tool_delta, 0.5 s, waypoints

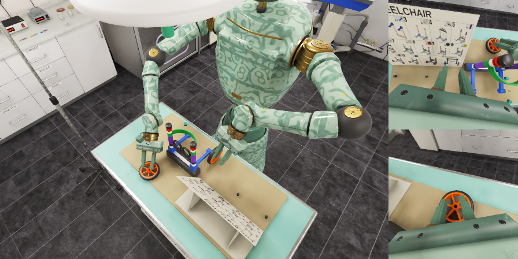R -230 899 505, -14 70 -70, -98 0 20, 31. L 78 749 448, -42 85 -31, -60 0 80, 27. Base. Camera 958, -2 78 62, 100 2 0

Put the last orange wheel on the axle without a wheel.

R481500519 L500500500
